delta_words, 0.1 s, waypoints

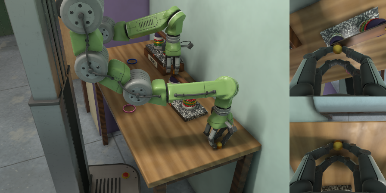R 272 801 824, 0 100 0, -92 0 -38, 18, tips 18 -16 147, 18 18 147, -18 5 142, -18 -6 143. L 115 670 1155, 0 100 -1, 3 -1 -100, 18, tips 19 16 146, 18 -18 146, -18 -5 142, -18 5 142. Base. Camera 1617, -1 58 82, 100 2 0

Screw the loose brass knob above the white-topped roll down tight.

R right 0 tipaway 0 close 15t500517493i500475490m500488494r500513494 L right 1 away 8 cw 23 close 15t500476488i500533482m500521487r500479487 B500500500
